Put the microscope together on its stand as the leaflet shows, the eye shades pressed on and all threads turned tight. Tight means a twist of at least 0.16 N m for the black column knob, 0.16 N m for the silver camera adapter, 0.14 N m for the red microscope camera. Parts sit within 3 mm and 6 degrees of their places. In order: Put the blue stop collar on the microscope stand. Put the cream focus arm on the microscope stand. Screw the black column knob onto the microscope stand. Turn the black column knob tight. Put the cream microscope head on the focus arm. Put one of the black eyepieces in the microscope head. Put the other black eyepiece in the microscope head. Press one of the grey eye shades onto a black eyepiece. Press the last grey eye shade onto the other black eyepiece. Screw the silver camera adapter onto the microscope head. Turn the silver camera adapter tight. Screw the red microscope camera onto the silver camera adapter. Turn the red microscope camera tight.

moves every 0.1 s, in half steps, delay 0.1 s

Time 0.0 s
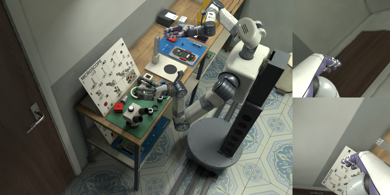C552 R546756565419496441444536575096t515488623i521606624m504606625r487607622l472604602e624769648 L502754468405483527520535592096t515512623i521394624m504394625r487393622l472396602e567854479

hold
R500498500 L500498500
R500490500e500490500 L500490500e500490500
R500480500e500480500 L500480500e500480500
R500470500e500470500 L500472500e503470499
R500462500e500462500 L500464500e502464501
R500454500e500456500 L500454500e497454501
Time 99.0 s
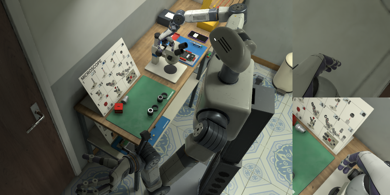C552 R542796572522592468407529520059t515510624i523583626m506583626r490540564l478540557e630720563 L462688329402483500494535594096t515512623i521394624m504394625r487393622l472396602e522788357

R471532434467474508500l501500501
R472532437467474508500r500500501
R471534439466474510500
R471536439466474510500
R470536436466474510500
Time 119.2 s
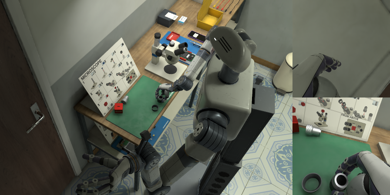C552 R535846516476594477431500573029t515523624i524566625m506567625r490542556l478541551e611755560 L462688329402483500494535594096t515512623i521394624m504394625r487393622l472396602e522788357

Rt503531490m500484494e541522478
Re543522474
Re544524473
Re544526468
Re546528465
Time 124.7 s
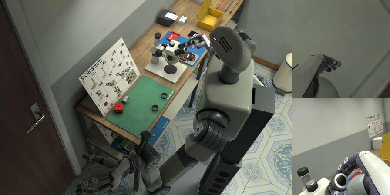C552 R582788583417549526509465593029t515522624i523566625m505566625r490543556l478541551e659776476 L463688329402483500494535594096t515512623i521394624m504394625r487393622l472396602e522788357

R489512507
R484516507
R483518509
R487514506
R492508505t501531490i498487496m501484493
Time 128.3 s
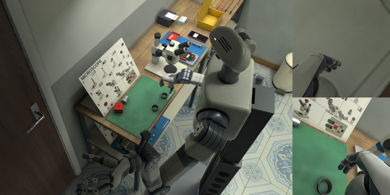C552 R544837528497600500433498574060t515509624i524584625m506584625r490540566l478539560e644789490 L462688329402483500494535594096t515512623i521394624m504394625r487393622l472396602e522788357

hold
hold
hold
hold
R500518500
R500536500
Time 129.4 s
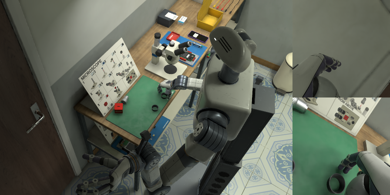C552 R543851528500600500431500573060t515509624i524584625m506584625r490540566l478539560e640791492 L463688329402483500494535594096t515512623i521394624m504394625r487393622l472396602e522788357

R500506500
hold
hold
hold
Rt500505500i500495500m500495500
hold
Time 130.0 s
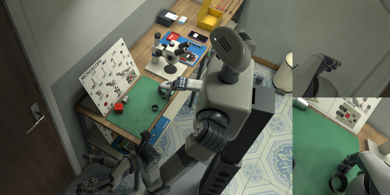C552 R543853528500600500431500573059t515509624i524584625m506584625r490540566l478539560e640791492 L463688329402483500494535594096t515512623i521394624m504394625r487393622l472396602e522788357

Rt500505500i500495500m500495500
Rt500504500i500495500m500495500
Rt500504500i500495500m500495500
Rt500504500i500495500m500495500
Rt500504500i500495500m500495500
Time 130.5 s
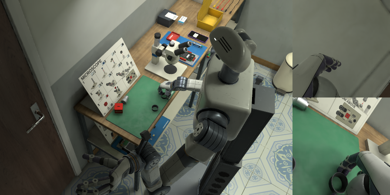C552 R543853528500600500431500573044t515516624i524575625m506575625r490540566l478539560e640791492 L463688329402483500494535594096t515512623i521394624m504394625r487393622l472396602e522788357

Rt500504500i500495500m500495500
Rt500504500i500495500m500495500
Rt500501500i500499500m500499500
Rt501510498i499497499m500497498r500500499l501500499
Rt501519496i499493498m500493497r500500497l501500497
Rt502524494i499489497m500490496
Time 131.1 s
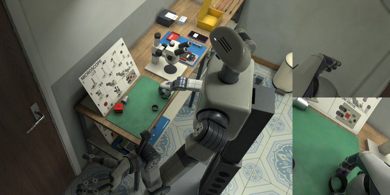C552 R543853528500600500431500573038t515518625i524572625m506571625r490540566l479539560e640791492 L463688329402483500494535594096t515512623i521394624m504394625r487393622l472396602e522788357

Rr500500497
Rt501523495i499488498m500488497r500500497l501500497
hold
Ri498489498r500500497
Rt502522494r500501497l500500498
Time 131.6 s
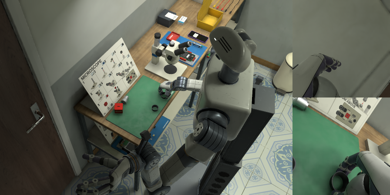C552 R543853528500600500431500573034t515522624i524570625m506570625r490540561l479539555e640791492 L463688329402483500494535594096t515512623i521394624m504394625r487393622l472396602e522788357

hold
R500496500
R502476501502498501500r500501498l500501498
R503452502503496502500
R514430511509492505500
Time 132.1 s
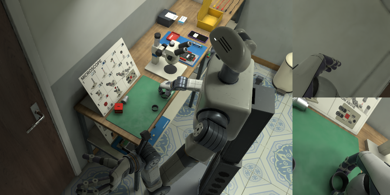C552 R543851528500600500431500573034t515522624i524570625m506570625r490541558l479540553e640791492 L462688329402483500494535594096t515512623i521394624m504394625r487393622l472396602e522788357

R527416521513486510500r499501499l500501499
R538408530518480513500
R544404535519476516500
R548408537520474517500r500502499l500501500
R547410539522472518500e584394543
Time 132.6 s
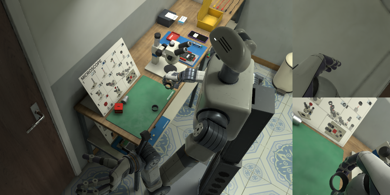C552 R549831534491599510423486563034t515522624i524570625m506570625r490542556l478541551e654780498 L463688329402483500494535594096t515512623i521394624m504394625r487393622l472396602e522788357

R548414537524472519500e577386531
R544420535522474518500
R538436530520478514500
R530452525514482511500e531452474
R526462522513486510500e519488441
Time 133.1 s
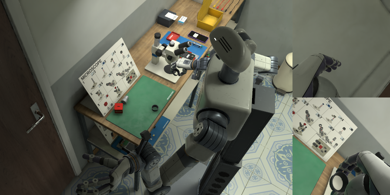C552 R559811543473593524415465540033t515522624i524570625m506570625r490543556l478542551e671755506 L463688329402482500494535594096t515512623i521394624m504394625r487393622l472396602e522788357

R526462522513486510500e513506424
R524462519511488509500e505508433
R523462520511488509500e503508444
R523464520511488509500e500506456
R523466520511486509500e501504463
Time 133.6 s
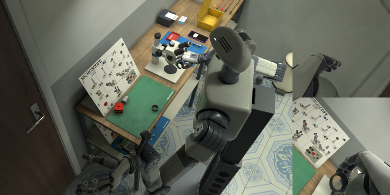C552 R564801548463588529414456527033t515522624i524570625m506570625r490543556l478542551e674754491 L463688328402483500494535594096t515512623i521394624m504394625r487393622l472396602e522788357

R526460522513484510500e499504467
R529454526514484511500e491520460
R532448528516482512500e481538458
R541440533516480512500e475544467
R549432543519476516500e466556482
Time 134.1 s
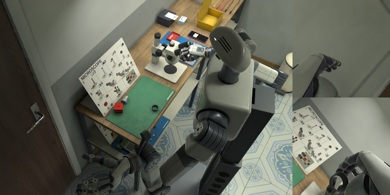C552 R571791554452582533416447511033t515522624i524570625m506570625r490543556l478542551e673757482 L463688329402483500494535594096t515512623i521394624m504394625r487393622l472396602e522788357

R545452550517478515500e461562503
R532488552515482514500
R508522545511486509500
R487536534508490507500
R480530518505494503500
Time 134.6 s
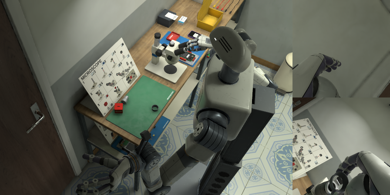C552 R579783565439571534422438490033t515522624i524570625m506570625r490543556l478542551e664770483 L463688329402483500494535594096t515512623i521394624m504394625r487393622l472396602e522788357

hold
Rt501521494i499489497
hold
R500500500
hold
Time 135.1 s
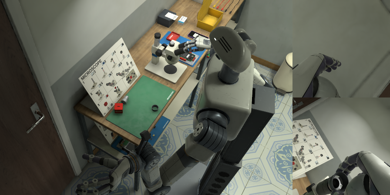C552 R576787567437569534424437486033t515521624i524570625m506570625r490543556l478542551e661774486 L463688328402483500494535594096t515512623i521394624m504394625r487393622l472396602e522788357

R496502502
R494502503
R492506505
R491510504
R490512506
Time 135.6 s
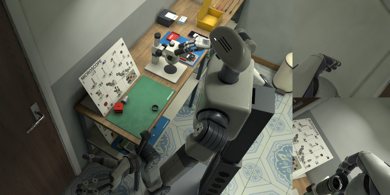C552 R575787568437569534424437486033t515521624i524570625m506570625r490543556l478542551e661774486 L463688329402483500494535594096t515512623i521394624m504394625r487393622l472396602e522788357

R490512506
hold
hold
hold
Rt501518496i498491498m500491497
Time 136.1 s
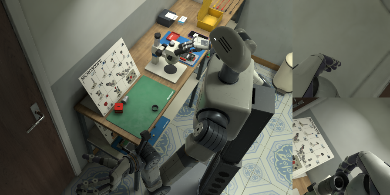C552 R574789569437569534424437486032t515523624i524569625m506569625r490543556l478542551e660775488 L463688329402483500494535594096t515512623i521394624m504394625r487393622l472396602e522788357

Rt500508499i499496499m500496499
Rt500499500i500501500m500501500
Rt500498500i500503500m500503500
R506492497t500496500i500504500m500505500
R513484494t500494500i500506500m500507500r500499502l500499501
R518478490t500496500m500506500r500498506l501498505
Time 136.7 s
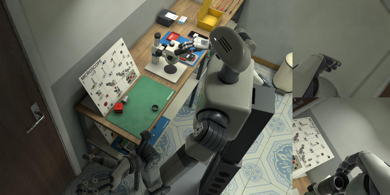C552 R574789569437569534424437486036t515520624i524572625m506571625r490543556l478542551e660775487 L463688329402483500494535594096t515512623i521394624m504394625r487393622l472396602e522788357

R516480489r500498504l500499503
Rm500501500r500497504l501499505
R504496498r500498504l501499504
Rl501499504
hold
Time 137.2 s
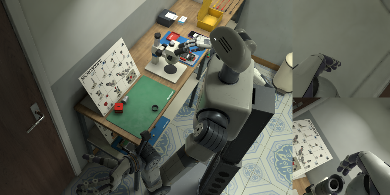C552 R577785567437569534424437486047t515516624i524577625m506578625r490540562l479540557e662773485 L463688328402483500494535594096t515512623i521394624m504394625r487393622l472396602e522788357

Rr500500502
Rt500510500i500496500m500490500r500501502l500500501
hold
Rt500504500i500496500m500495500
Rt500503500i500496500m500497500
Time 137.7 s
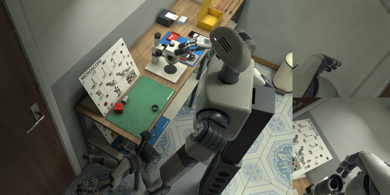C552 R577785567437569534424437486033t515524624i524574625m506569625r490540566l479539560e662773485 L463688329402483500494535594096t515512623i521394624m504394625r487393622l472396602e522788357

Ri500496500
Ri500496500
R497500501t500503500i499499500m500498499
R496502502t501512497i499495499m500494498r500500498l500500498
R494506503t501504499i499498500m500498499r500500499l500500499
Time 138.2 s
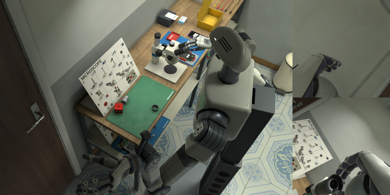C552 R577785567437569534424437486027t515526624i524569625m506567625r490540566l479539560e662773485 L463688329402483500494535594096t515512623i521394624m504394625r487393622l472396602e522788357

R494508503t501510498i500494499m500495499r500500498l500500498e504496509
R492510505t499493502i501501501m500504501r500500501l500500501e504498509
R491514507i501502501e498502511
R488516509t499492502m500505502r500500502e492508509
R487520511499500497500t499491502i500503501m500504502e492506509
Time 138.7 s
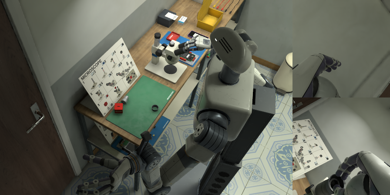C552 R576786567436569534424436486018t515533623i524565625m506565624r490540565l478539559e662773487 L463688328402482500494534594096t515512623i521394624m504394625r487393622l472396602e522788357

R486520512t499490502i500504501m500504502
Rt499489502m500505502
R491516511t499488502i501505502
R498510508t499487502m501506503
R504502505t499485502i501506502m501507503
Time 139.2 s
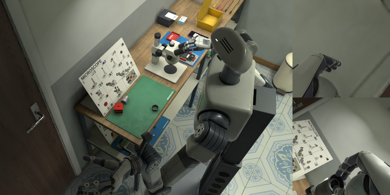C552 R575786567436568534424436485019t515532623i523565625m506566624r490540566l478539559e661774487 L463689327402482500494534594096t515512623i521394624m504394625r487393622l472396602e522788357

R509496501t499485502i501507502
R507496500t499484502i501504501m500506502
R505496499t500497500i500498499
Rt501506499m500498499
R501498498t501508499i499497499m500496498
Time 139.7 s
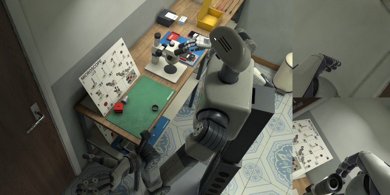C552 R577785567437570534423437486038t514518625i524570626m506572627r490540566l478539559e662773486 L463688329402483500494535594096t515512623i521394624m504394625r487393622l472396602e522788357

Rt500506500
Rt500496500i500507500m500506499
Rt500486500i500516500m500515500
hold
hold
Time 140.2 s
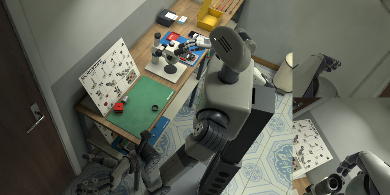C552 R577785567437570534423437486048t515516625i524579626m507579625r490540566l478539559e662773486 L462688329402483500494535594096t515512623i521394624m504394625r487393622l472396602e522788357

R502498497t500496500
R516482484499500497500
R525470466
R504488442496498491500
R470522422493496484500e517474464
